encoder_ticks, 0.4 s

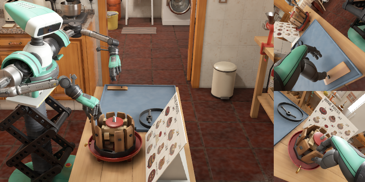R joints 59 97 -44 126 81 -56 26, 457 -339 199, 4 1 -100, 99 16 4, 7, tips 15 33 124, 24 55 125, 7 55 125, -10 43 56, -22 42 51. L joints 66 90 -64 119 114 -61 -66, 404 291 113, 13 7 -99, -12 99 5, 51, tips 15 -14 125, 24 -79 125, 7 -79 125, -10 -40 66, -21 -40 59. Torso joints 228. Base. Camera 900 -1619 1030, -16 87 -46, 98 18 0
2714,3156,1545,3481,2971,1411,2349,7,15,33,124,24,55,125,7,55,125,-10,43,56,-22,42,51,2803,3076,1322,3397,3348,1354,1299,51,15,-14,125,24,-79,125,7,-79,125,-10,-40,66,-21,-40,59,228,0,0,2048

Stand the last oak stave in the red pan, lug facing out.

2712,3149,1545,3475,2963,1410,2350,0,16,48,119,22,46,122,6,48,121,-10,42,57,-21,42,51,2730,3050,1271,3268,3438,1363,1174,50,15,-14,125,24,-79,125,7,-79,125,-10,-40,65,-21,-40,59,228,0,0,2048
